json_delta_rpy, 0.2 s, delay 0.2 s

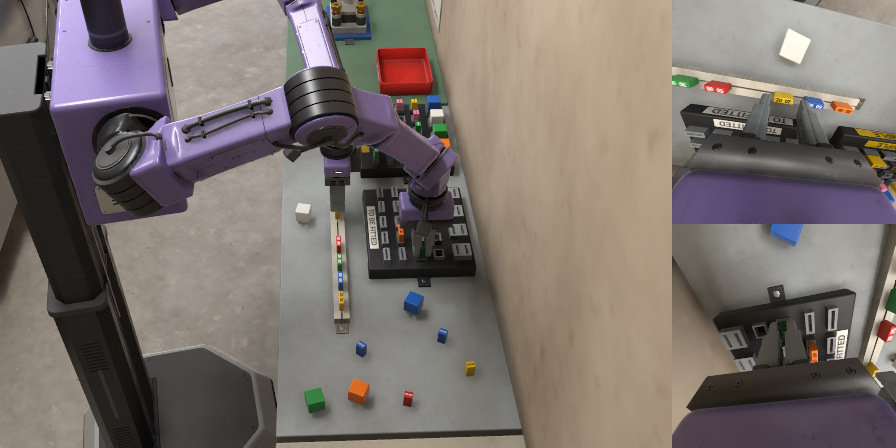R 544 -179 919, 0 0 -100, -98 18 0, 11. L 416 -12 924, 0 0 -100, 18 98 0, 39. Base. Camera 176 -1152 1987, 15 70 -70, 98 -21 -1

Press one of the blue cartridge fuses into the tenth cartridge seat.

{"right": {"position": {"x": -0.4, "y": 0.3, "z": 8.6}, "grip": 0.27}}
